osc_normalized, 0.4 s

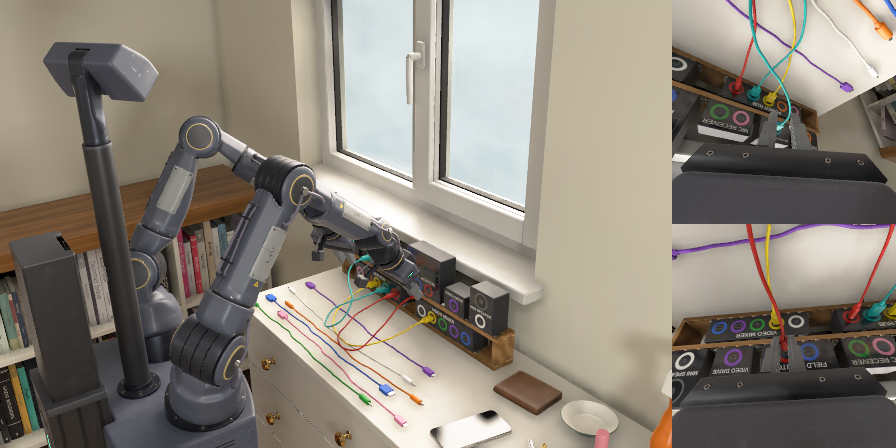R 624 -108 114, 54 0 -84, 0 100 0, 10. L 564 98 143, 48 25 -84, -47 88 -1, 18. Base. Camera -311 -1281 927, 48 79 -39, 84 -54 -4

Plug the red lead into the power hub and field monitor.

[0.002, 0.004, 0.000, 0.000, 0.000, 0.000, 1.00, -0.126, 0.258, 0.012, 0.011, 0.000, 0.455, 0.67, 0.000, 0.000, 0.000]
